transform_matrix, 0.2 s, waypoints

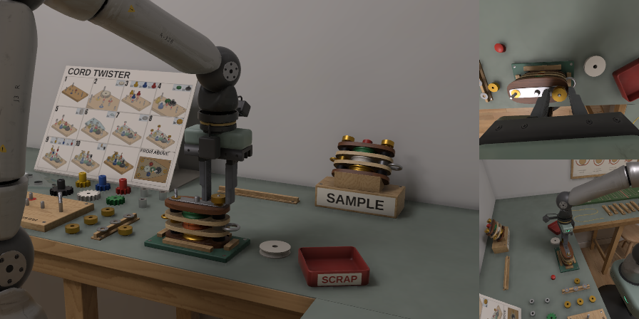R 401 -167 104, 0 0 -100, 4 -100 0, 35. Camera -512 -651 435, 87 42 -25, 44 -90 1
matrix: 0.999 0.045 0.004 0.401 0.045 -0.999 0.003 -0.167 0.004 -0.003 -1.000 0.104; gripper: 0.035

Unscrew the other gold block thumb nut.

matrix: 1.000 0.006 0.004 0.401 0.006 -1.000 0.002 -0.167 0.004 -0.002 -1.000 0.104
